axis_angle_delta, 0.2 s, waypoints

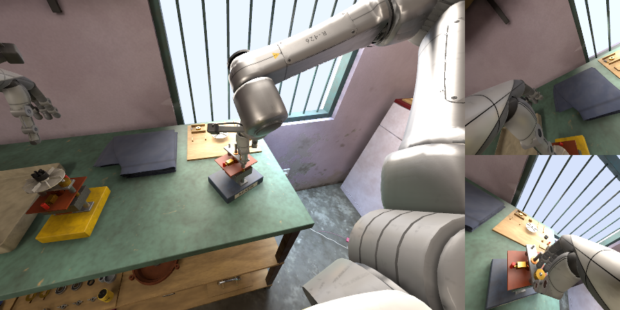R 466 -249 154, 2 -1 -100, 88 -47 3, 24, tips 15 31 134, 25 70 136, 6 71 135, -11 44 71. L 659 190 275, 0 0 -100, -100 0 0, 104, tips 9 10 133, 25 -112 135, 6 -113 135, -11 -113 131. Base. Head -27 41. Camera 131 -39 495, 67 -35 -65, -46 -89 0

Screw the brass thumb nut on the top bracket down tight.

right position: 0.0 0.0 0.0; rotation: 0.00 0.02 -1.00 2.8; gripper: 1.4; thumb: 0.1 0.5 0.0; index: 0.0 -0.6 0.0; middle: 0.0 -0.5 0.0; ring: 0.0 0.0 0.0
left position: 0.0 0.0 0.0; rotation: -0.02 -0.96 0.29 0.1
